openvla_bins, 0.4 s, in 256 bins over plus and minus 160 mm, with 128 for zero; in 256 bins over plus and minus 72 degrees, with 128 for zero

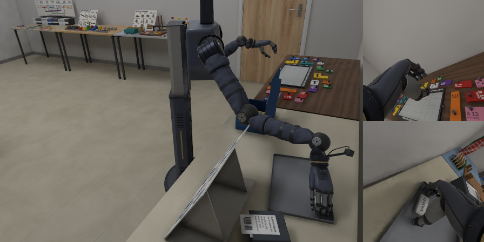R 515 300 1021, 6 88 48, -17 48 -86, 84, tips 15 -3 124, 21 96 125, 4 96 125, -12 97 122, -27 95 107. L 603 -447 1850, 66 69 31, -74 55 38, 30, tips 15 -24 124, 21 -69 125, 4 -69 125, -12 -70 122, -27 -72 109. Base. Camera 1543, -6 -88 -48

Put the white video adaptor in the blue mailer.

128 128 128 128 128 128 177 127 135 128 128 122 128 128 123 128 128 122 128 128 120 129 128 128 128 128 128 128 80 128 128 128 128 128 128 128 128 128 128 128 128 128 128 128 128 128 128
